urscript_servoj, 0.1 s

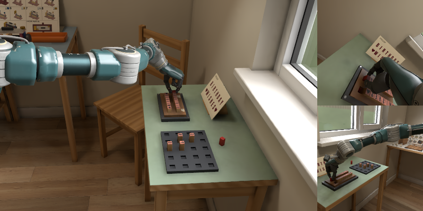R joints 77 17 -92 52 44 -73 86, 741 -149 50, 0 -4 -100, 76 -65 3, 3, tips 17 34 124, 17 59 126, 7 45 63, -11 43 56, -22 42 51. Torso joints 668. Base. Camera -125 -894 687, 61 59 -53, 71 -71 3
servoj([1.3433, 0.3019, -1.5974, 0.9057, 0.7613, -1.2827, 1.4931])
rq_move(246)
set_thumb([0.017, 0.034, 0.124])
set_index([0.017, 0.059, 0.126])
set_middle([0.007, 0.045, 0.063])
set_ring([-0.011, 0.043, 0.056])
set_little([-0.022, 0.042, 0.051])
set_torso([0.668])
set_base([0.000, 0.000, 0.0000])

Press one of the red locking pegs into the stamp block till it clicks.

servoj([1.3361, 0.2951, -1.5975, 0.8914, 0.7601, -1.2742, 1.4913])
rq_move(255)
set_thumb([0.019, 0.049, 0.119])
set_index([0.019, 0.043, 0.120])
set_ring([-0.010, 0.042, 0.056])
set_base([0.000, 0.000, 0.0002])
